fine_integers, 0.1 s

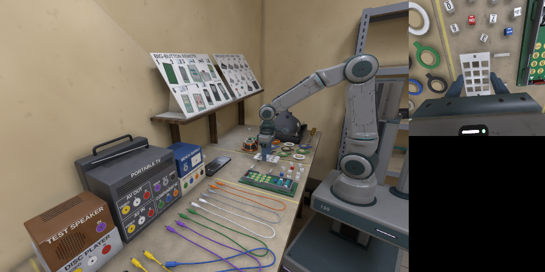R 218 -333 47, 0 0 -100, 97 24 0, 62. Base. Camera 981 121 479, -60 -73 -33, -75 66 -9
21768,-33349,4653,-19418,-24689,-17,6160,0,0,0

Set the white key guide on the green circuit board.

26679,-31369,5147,-19400,-24706,-25,5803,-2,0,-3
